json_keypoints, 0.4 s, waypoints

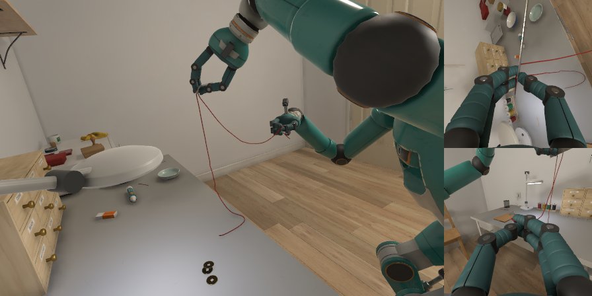R 484 -42 193, 14 99 5, 99 -14 0, 0, tips 0 3 143, 12 0 145, -12 -1 145. L 647 161 361, 74 -10 -66, -66 -21 -72, 0, tips 0 6 144, 12 -4 147, -12 -5 146. Camera 419 726 395, 31 -90 -30, -95 -29 -13
{"right": {"points": [467.5, -160.7, 186.0, 474.2, -40.6, 192.6, 494.0, -43.4, 192.6], "thumb": [0.0, 2.8, 142.7], "index": [11.5, -0.3, 144.9], "middle": [-11.5, -1.5, 145.2]}, "left": {"points": [557.9, 173.0, 440.1, 640.5, 158.7, 353.7, 653.8, 163.0, 368.0], "thumb": [0.0, 6.5, 144.3], "index": [11.5, -4.5, 146.7], "middle": [-11.5, -4.9, 146.5]}}

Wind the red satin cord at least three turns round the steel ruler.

{"right": {"points": [454.3, -168.4, 299.4, 464.8, -48.6, 292.7, 484.5, -52.0, 292.8], "thumb": [0.0, 26.7, 124.8], "index": [11.5, -21.7, 131.7], "middle": [-11.5, -23.6, 131.2]}, "left": {"points": [584.6, 176.5, 383.2, 665.7, 161.6, 295.4, 679.2, 166.0, 309.4], "thumb": [0.0, -22.4, 124.7], "index": [11.5, 20.2, 132.0], "middle": [-11.5, 19.5, 131.9]}}
